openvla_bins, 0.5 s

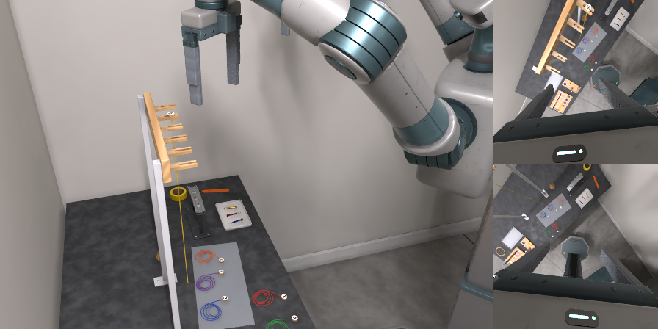R 141 -384 1278, 1 85 53, 56 -44 70, 128. L -65 -158 965, 1 85 53, 56 -44 70, 113. Camera 1177, 0 -85 -53

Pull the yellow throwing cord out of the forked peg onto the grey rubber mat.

128 128 129 128 128 128 255 106 117 178 128 116 120 80
